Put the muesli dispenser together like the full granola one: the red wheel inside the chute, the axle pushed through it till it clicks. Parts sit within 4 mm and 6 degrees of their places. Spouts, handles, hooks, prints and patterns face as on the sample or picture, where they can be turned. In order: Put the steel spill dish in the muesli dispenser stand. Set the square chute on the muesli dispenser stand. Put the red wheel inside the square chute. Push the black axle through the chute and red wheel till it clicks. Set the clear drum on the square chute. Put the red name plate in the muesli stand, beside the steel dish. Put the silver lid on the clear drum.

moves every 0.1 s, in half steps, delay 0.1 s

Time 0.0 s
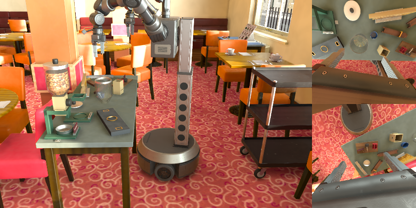C522 R453573780500600500483500401110e457495843 L412590677500600500516500599110e468502655

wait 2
R495504497498502501500
R484512488491504502500
R474520479485508502500
R464528471480512505500
R454534462474516506500
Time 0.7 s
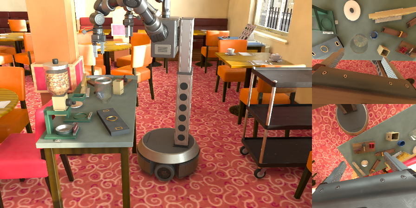C522 R449576777499600493479493402110e455498844 L412590677500600500516500599110e468502655

R447540454468522506500e461550523
R441544446462526505500e456560528
R437546439455534505500e454570530
R429548435450540502500e449584533
R427546439447546499500e452594536
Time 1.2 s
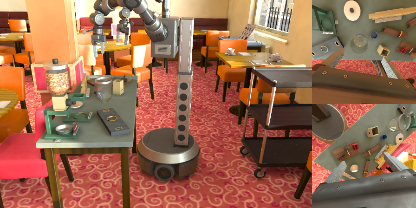C522 R435587764490593465460464416110e445511849 L412590677500600500516500599110e468502655

R421546443441554496500e454606538
R421546452440562493500e459612541
R418548465437568489500e465620541
R418550482437572487500e473624535
R418554500438578483500e481632534
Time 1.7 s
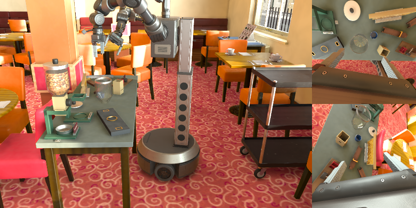C522 R416599751468568434426439472110e434537857 L412590677500600500516500599110e468502654

R425562521441580479500e488636532
R432570541444582478500e499632531
R441582562446584476500e509628529
R454588577450584477500e518626527
R470594587456582479500e523618524
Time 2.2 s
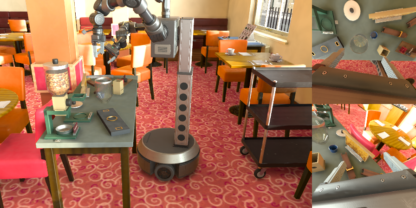C522 R398616760434547442425460553110e432568865 L412590677500600500516500599110e468502654

R487596594462578480500
R503596596467574482500
R516592595473568483500
R524580586481560485500
R530574578484552488500
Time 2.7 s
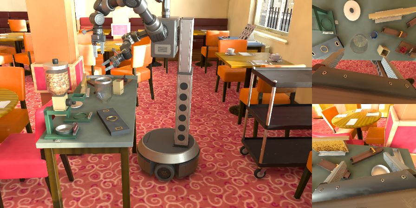C522 R397639782415547477470491595110e439594870 L412590677500600500516500599110e468502654

R531560565488544491500
R527546550493534494500
R520532534495524495500
R512518519
R506508508499504498500
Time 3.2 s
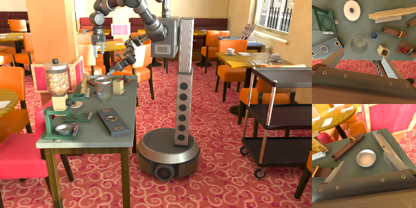C522 R403651796415553500500500600110e445606871 L412590677500600500516500599110e468502654

R501500502
hold
hold
R498502500502500500496
R488514499
R476526496
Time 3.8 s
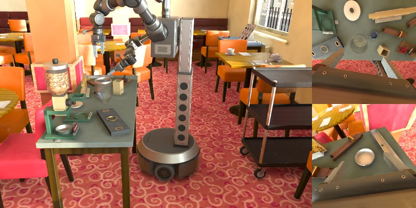C522 R404652796415553500501500600110e446607872 L412590677500600500516500599110e468502654

R464538497
R457542498
R458540502
R465534502
R477524502
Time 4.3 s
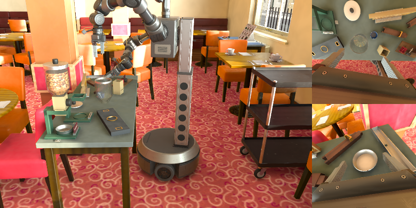C522 R395661796415553501501499600106e443604868 L412590677500600500516500599110e468502654

R485516501
R494508501
hold
hold
hold
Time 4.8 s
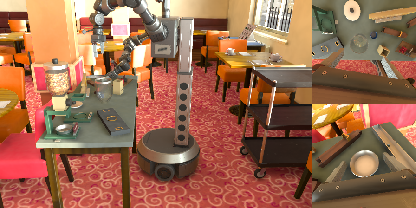C522 R391665796415553501501500600106e443604866 L412590677500600500516500599110e468502654

R500500500500502500469
hold
R500500498500500500500
hold
hold
hold
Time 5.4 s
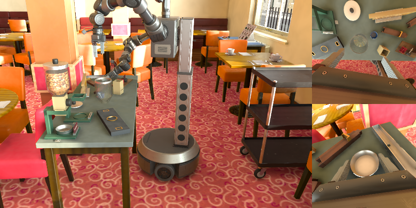C522 R391665796415553501501500600078e443604866 L412590677500600500516500599110e468502654

hold
R500500500500500500496
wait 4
R501484502
R504468501
R515454498
R528450497
R539454493
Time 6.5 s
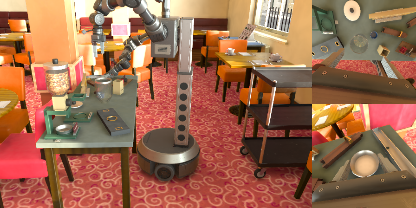C522 R393660796415553501501500600078e444605868 L412590677500600500516500599110e468502654

R543464492
R530480495
hold
R500498500
hold
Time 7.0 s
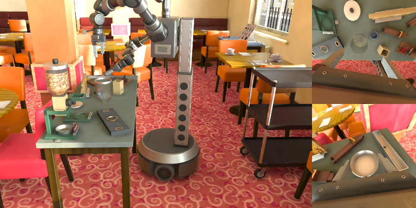C522 R400652794415553501501500600078e446608870 L412590677500600500516500599110e468502654

hold
R502498500 L502496500
R502490500e498488500 L502488500e500490500
R500478500e500476500 L500476500e500478500
R500464502e498462500 L500464500e498464500
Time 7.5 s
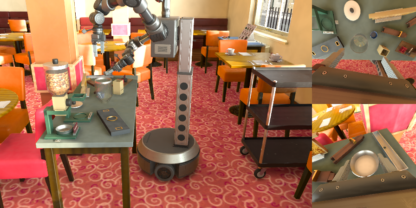C522 R400651794415553501501499600078e446608870 L412589677500600500516500599110e468501655

R500454500e500456500 L502456500e500456500
R502444500e501454502 L502446500e501448502
R500444500e503458503 L500444500e503448503
R500448502e501456502 L500446500e501452502
R500454500e500454500 L500452502e500454500
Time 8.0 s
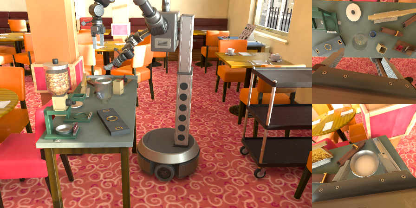C522 R400638794415553501501499600078e446598870 L412576677500600500516500599110e469490655

R500454500e498452500 L500454500e500454500
R500452498e500454500 L500454500e500454500
R500456500e500456500 L500458500e500456500
R500456500e500456500 L502456500e500456500
R500454500e500454500 L500454500e500456500
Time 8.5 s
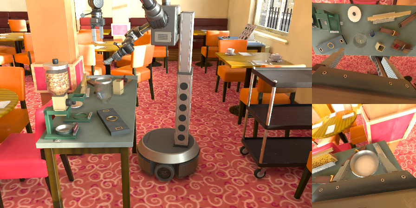C522 R400627794415553501501499600078e446587870 L412565677500600500516500599110e469479655

R500454500e500456500 L500454500e500456500
R502456500e500456500 L500456500e500456500
R500458500e500454500 L502458500e500456500
R500456500e500454500 L500456500e500456500
R500456500e500454500 L500456500e498456500
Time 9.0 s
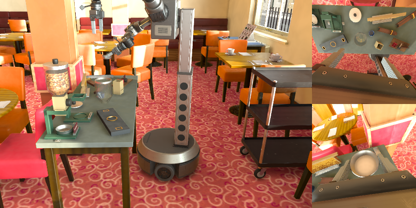C522 R400616794415553501501500600078e446576870 L412554677500600500516500599110e469468655

R502456500e500454500 L500456500e500456500
R500458500e500454500 L501458502e500456500
R500460500e499452498 L502462500e499458498
R500474500e497458497 L500474500e495468497
R500486502e496474499 L500486500e497482497
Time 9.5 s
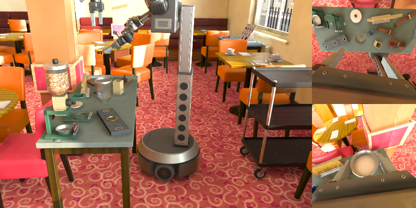C522 R400605794415553501501500600078e446564870 L412543677500600500516500599110e468457655

hold
hold
R502498500
R502498500
hold
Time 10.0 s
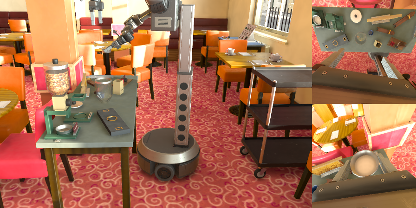C522 R400605794415553501501500600078e446561870 L412543677500600500516500599110e468454655

hold
B500500504
B500500510
B500500517
B500500523
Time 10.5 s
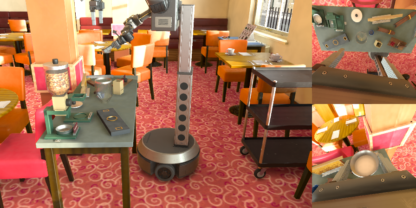C522 R400605792415553500499500600078e445561869 L413543675500600500515500599110e469454654

L503500497 B500500529
R500498498 B500500536
B500500541
B500500547
R502500499 B500500552
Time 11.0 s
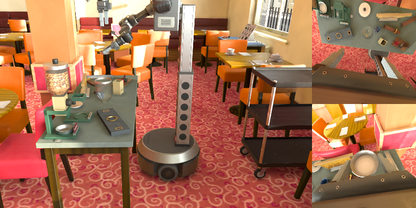C522 R399605776416553490487500599078e436561859 L427543661500600500503500600110e484454648

B500500558
L502500499 B500500562
R500498498 B500500566
B500500572
L502498500 B500500576
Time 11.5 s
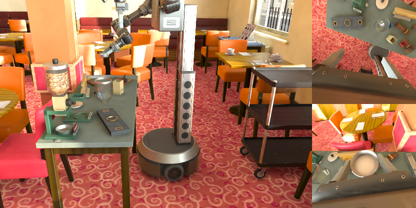C522 R403605748420553472466500594078e422561837 L455543641500600500481500598110e512455641

B500500578
L504498501 B500500580
B500500583
B500500586
B500500589
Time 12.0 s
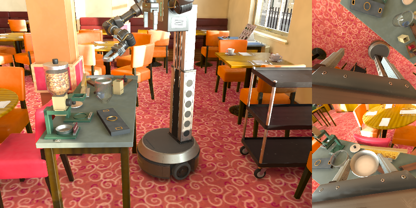C522 R418605712431553450441499581078e410561804 L498543625500600500454500589110e552455641

B500500590
R502498500 B500500591
B500500591
B500500592
B500500592
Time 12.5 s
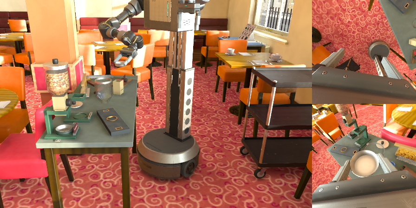C522 R445605680451553431419499558078e409561765 L549543623500600500429500570110e595455654

B500500591
B500500588
B500500587
B500500585
B500500582
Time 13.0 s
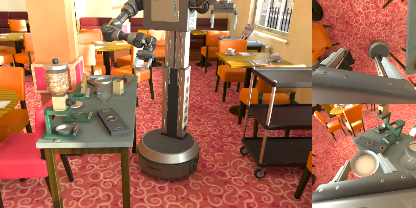C522 R481605658474553419405499530078e420561727 L597543636500600500410500544110e632455681

B500500579
B500500575
B500500571
B500500566
B500500562
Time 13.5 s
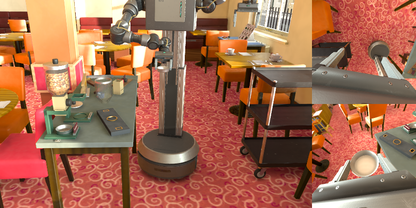C522 R516604649497553415400499503078e439561699 L634543659500600500402500519110e655455712

R498500501 L498500500 B500500556
B500500551
B500500546
B500500541
L498498500 B500500535
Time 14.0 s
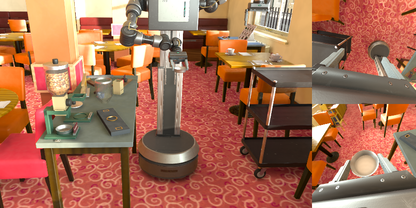C522 R541605649513553416401499484078e457561682 L655543680500600500400500500110e666455737

R498500500 B500500528
B500500522
R496500499 L496500499 B500500516
L497500497 B500500510
B501500504
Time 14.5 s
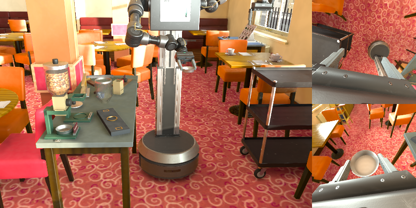C522 R552605650520553418403499476078e467561675 L663543691500600500400500491110e670454750

R498498500 B505500500
B512500499
B521500499
L499502494 B529500499
B537500500
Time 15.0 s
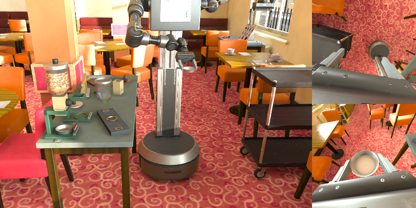C522 R552604645520553417403499476078e467561671 L663542686500600500400500491110e670454747

B544500500
B551500500
B556500499
B561500499
B567500499
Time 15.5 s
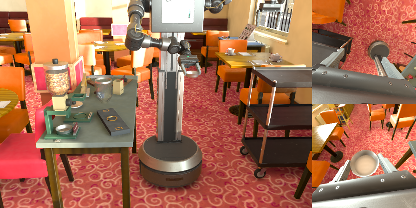C522 R554604619520553418403499476078e469561648 L665542660500600500400500491110e672454723

B570500500
B573500500
B574500500
B576500499
B577500499
